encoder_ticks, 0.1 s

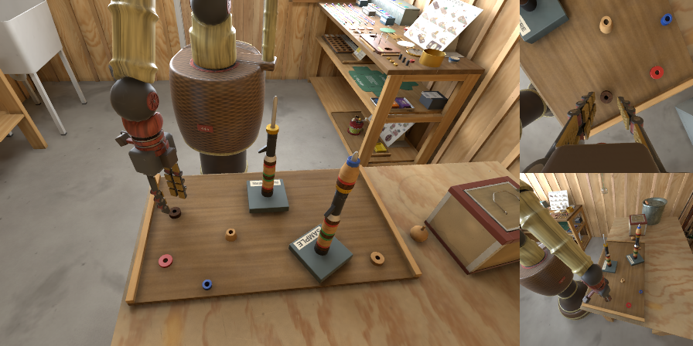R joints -3 32 19 99 8 30 -84, 598 48 78, 1 7 -100, 98 -18 -1, 46. Torso joints 265. Camera 1019 332 622, -72 -10 -69, -18 98 4
2017,2410,2265,3174,2142,2384,1088,46,265

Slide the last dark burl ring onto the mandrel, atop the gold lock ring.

2016,2413,2266,3173,2140,2379,1091,46,265
